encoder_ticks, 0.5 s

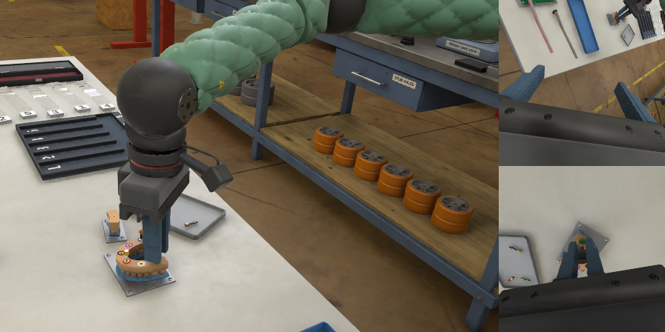R joints 88 50 -94 71 -89 83 -103, 931 -493 849, 0 0 -100, 83 56 0, 13. L joints 60 33 -42 109 -101 78 24, 799 32 1055, 26 -69 -68, -65 -64 40, 110. Torso joints 589. Camera 1231 -39 1255, -63 -63 -45, -73 67 9
3048,2621,973,2859,1031,2995,875,13,2728,2422,1573,3284,900,2931,2326,110,589

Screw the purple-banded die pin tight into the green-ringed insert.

3058,2621,964,2862,1036,2995,209,9,2733,2421,1574,3283,903,2935,2329,110,583
